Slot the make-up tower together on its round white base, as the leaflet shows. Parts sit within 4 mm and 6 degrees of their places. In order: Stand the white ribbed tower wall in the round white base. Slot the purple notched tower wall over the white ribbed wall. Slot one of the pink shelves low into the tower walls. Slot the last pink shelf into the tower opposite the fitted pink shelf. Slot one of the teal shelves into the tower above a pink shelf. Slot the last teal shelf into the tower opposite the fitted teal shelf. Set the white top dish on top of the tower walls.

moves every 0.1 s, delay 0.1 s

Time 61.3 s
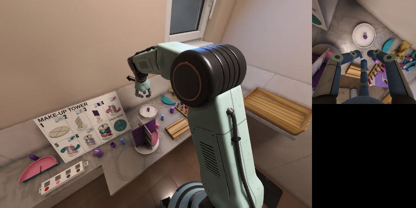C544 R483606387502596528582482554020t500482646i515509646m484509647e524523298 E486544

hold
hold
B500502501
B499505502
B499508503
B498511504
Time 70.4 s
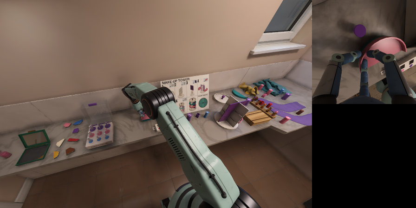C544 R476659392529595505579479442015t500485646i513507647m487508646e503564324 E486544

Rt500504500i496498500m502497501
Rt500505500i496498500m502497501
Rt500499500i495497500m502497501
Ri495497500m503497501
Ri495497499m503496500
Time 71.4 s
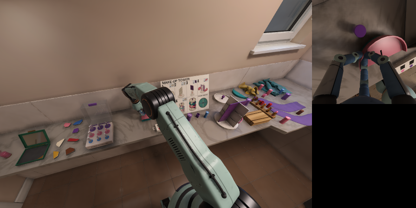C544 R477659392529595505579479442000t500488646i506503647m496504645e503564324 E486544

R500483500t500520488i474486479m522486482
R500477499t500517490i477487482m519488484
R499476496500499500500
R499475488500497500500t500519489i475486480m521487483
R500471480500495500500t500521487i473485477m523485480
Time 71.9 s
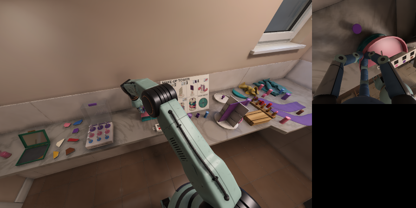C544 R476650391529595506579479443000t500489646i506503646m496504645e504559322 E486544

R507464471500493500500t500523485i470483473m526484476
R516460466501490500500t500524484i469483472m527483475
R529460466501487501500
R540463468500485501500
R549468473500483500500
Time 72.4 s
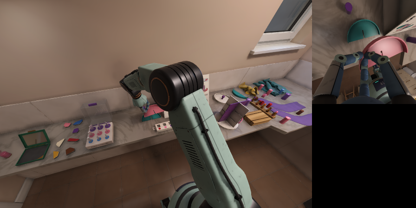C544 R485630375526596513589481458000t500490645i506503646m496504645e513534307 E486544

R555473477500481500500
R559479481500480501500
R562483484500479501500
R563488487501479500500
R564492489501478500500
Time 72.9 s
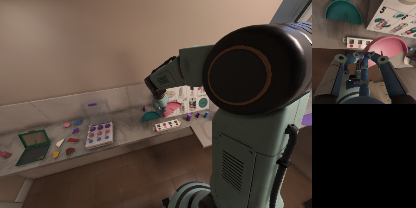C544 R516618364517596522598484493000t500490645i506503646m496504645e534514286 E486544

R565496491500478501500
R566499493500477501500
R566503494500477500500
R564506495500478500500t500521486i472484475m524484478
R564509496500478500500t500524485i469482472m527483475
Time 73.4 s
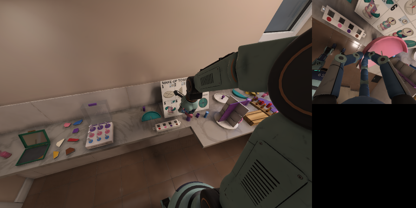C544 R550618359504596527593487534000t500490645i506503646m496504645e548508272 E486544

R564513496500479500500
R564517496500480500500
R562520496499481500500
R561525496499482499500
R558530496500484499500
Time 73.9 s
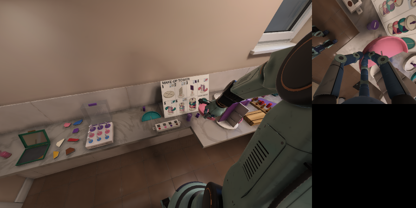C544 R584627357491596526575490565000t500490646i506503646m496504645e558510280 E486544

R552533496500486500500
R544534495500489500500
R533531496500492499500
R522524497500495499500
R515516499
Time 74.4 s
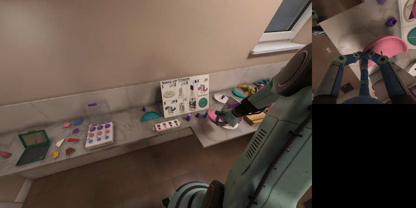C544 R607643354485596523560491579000t500490646i506503646m496504645e576520293 E486544

R511509502500499499500t500522486i472484475m524484478
R506505502t500517490i477487482m519487485
hold
hold
hold
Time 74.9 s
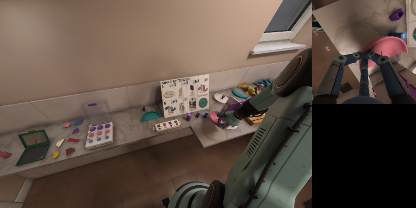C544 R611647355485596523559490580000t500489646i506503647m496504645e581523297 E486544

hold
R501499500502499498500
R502498501503497497500
R502497501503496496500
R502498501503497497500
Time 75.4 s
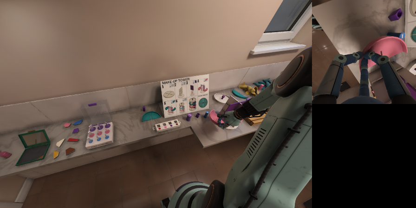C544 R612647355487596525556486581000t500489646i506503647m496504645e581523296 E486544

R501499500502499498500
R501500500
hold
R500500500
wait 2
R503500501
R506500502
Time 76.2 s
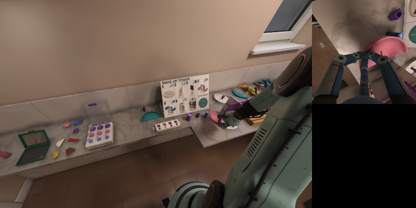C544 R612646355489596527555483582000t500489646i506503647m496504645e580522295 E486544

R507500503
R508500503
R511500503
R513500503
R513500503
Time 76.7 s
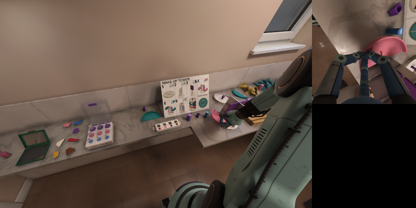C544 R616646357489596527555483582000t500489646i506503647m496504645e583524296 E486544

R513499504
R510499503t500520488i474485478m522486481
R508500502t500522486i472484475m525484478
R506500502t500524484i469482472m527483475
R506499503
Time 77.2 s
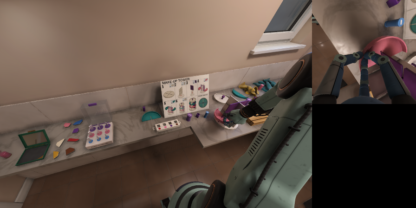C544 R622646358489596527555483582000t500489646i506503646m496504645e586526297 E486544

R506499503
R506500503
R504500502
hold
hold
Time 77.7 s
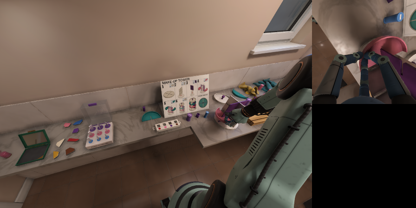C544 R625646360489596527555483582000t500490645i506503646m496504645e587527298 E486544

hold
hold
R503500501502499500500
R506500502503499500500
R508500502
R508500502
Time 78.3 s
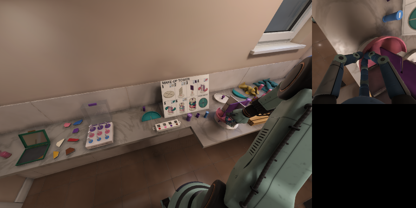C544 R627646361489595529554481582000t500490645i506503646m496504645e588528298 E486544

R507500502
R507499502
R507500502
R506500502
hold
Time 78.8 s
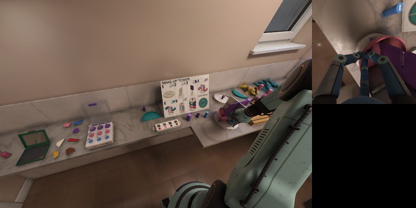C544 R631647362489595529554481582000t500490645i506503646m496504645e591529299 E486544

R501499500
hold
hold
R500500500
hold
hold
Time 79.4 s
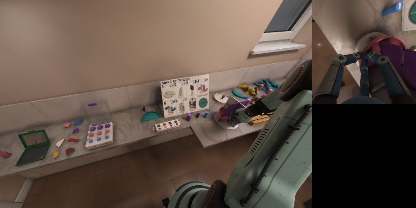C544 R631646362489595529554481582000t500490645i506503646m496504645e591530299 E486544

Rt500523485i470483472
Rt500517490i477487481m519487484
Rt500505497i493496494m504496496
Rt500497501i506503500m493503501
Rt500496501i507504500m491503502
Rt500496501
Ri505502501m494502502
Rt500499500i502501500m494502501
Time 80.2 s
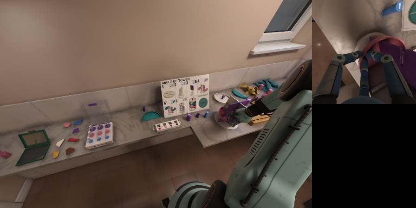C544 R631646362489595529554481582010t500485647i511507646m491506646e591530299 E486544

hold
Rt500501500m494502502
Rm494502502
hold
Rm494502502
R501500500
R501494499m494503503
R500486498m494503503
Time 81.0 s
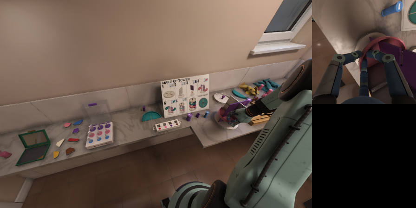C544 R631646362489595529554481582014t500485647i513507646m487507646e591529299 E486544

R496482496500501501500
R490481492500502501500m501500500
R480480488500504500500m504498498
R468479485500506500500
R455478485500509500500
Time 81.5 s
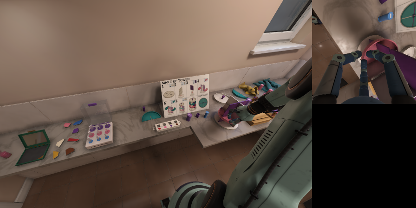C544 R625636357491595530558481579016t500485647i513507646m485509648e584523293 E486544

R446479487500511500500
R440482491499513500500m501500500
R439486496499515500500
R438488500500517501500
R439490502500518501500
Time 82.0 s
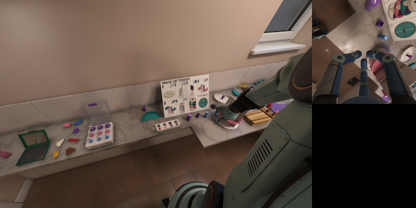C544 R595626353499595531575480563015t500485647i513507646m487508647e563511279 E486544

R440492505499518501500
R442494507499518501500
R443496509500519501500
R442497510500520501500
R441499511500520501500
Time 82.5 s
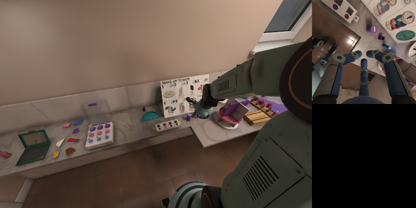C544 R564623356511595529592479534015t500485647i513507646m487508647e551508271 E486544

R439501513499522501500
R439503515499522502500
R439504517500522502500
R439506518500521501500
R441508519499521501500
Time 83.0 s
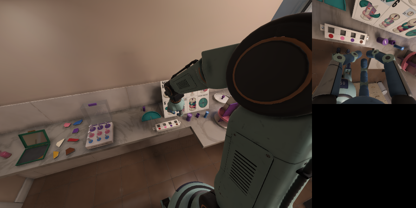C544 R531624364521595522598480496015t500485647i513507646m487508647e541511282 E486544

R442510521499520501500
R443512522500519501500
R444514524500518501500
R446517525500516501500
R448521527500515501500
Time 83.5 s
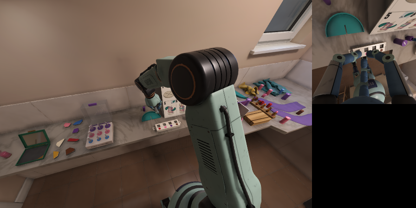C544 R500630376527595512590479462015t500485647i513507646m487508647e524525302 E486544

R451524528500513501500
R459527528500511500500
R468528526500509500500
R480526520501506501500
R490523514501503501500
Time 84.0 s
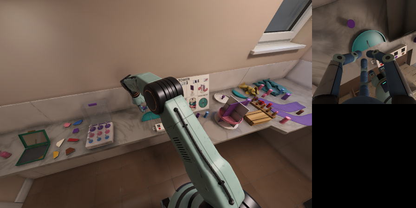C544 R478643390530595505580478443015t500485647i513507646m487508647e507551318 E486544

R497519507
R500516502
R501509501
hold
R500500500
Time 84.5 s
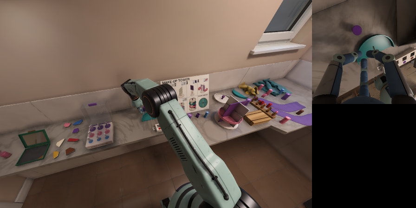C544 R477651393529596505579479442015t500485647i513507646m487508647e504560322 E486544

hold
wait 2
R500510500500501500500t500497500i502502500m498501500
R501519501
R501523501m498501500
R500521501
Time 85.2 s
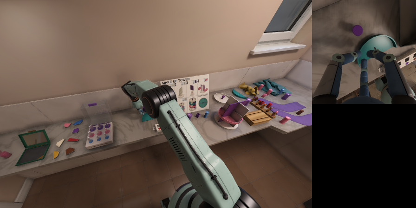C544 R477655393529596505578479441018t500483647i514509646m486508647e504562323 E486544

R500518500
R500515500
R500508500
R500503500
Rm498500501
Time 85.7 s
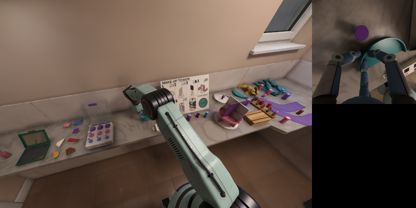C544 R477664393529596505578480441019t500482647i515509646m486509646e503567325 E486544

Rm497500501
hold
Rm496500502
hold
Rm495500502
Rt500505500i497497501m501497502
Ri497497500m502497501
Rt500505500i496497500
Rt500505500i495497500m503497501
Rt500505500i495498500m503497501
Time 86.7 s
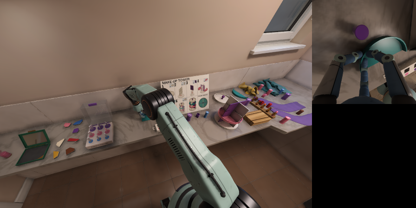C544 R477664393529596505578480441011t500487647i512507647m490507646e503567325 E486544

Rt500500499i495498500
Rt500499499i494497499m503496500
Ri494496499m503496500
Rm503496500
Rt500510495i488492491m510492493
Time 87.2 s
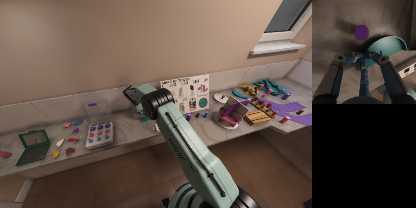C544 R477664393529596505578480441004t500487647i507504648m494505647e503567325 E486544

Rt500520489i476486481m520486483
Rt500527483i469482470m528482472
R500500500i470483472m527483474
R500493500i470483472
R500483500t500520488i475487480m521486482
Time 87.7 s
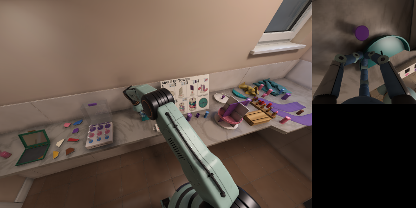C544 R477664393529596505578480441000t500489646i506502646m496504645e503567325 E486544

R500474500t500518490i478488483m519488485
R500470499
R499473496t500520488i475486479m522486481
R498476492500498499500t500523486i472485476m524484478
R499474484500496499500t500525484i470483472m527483475
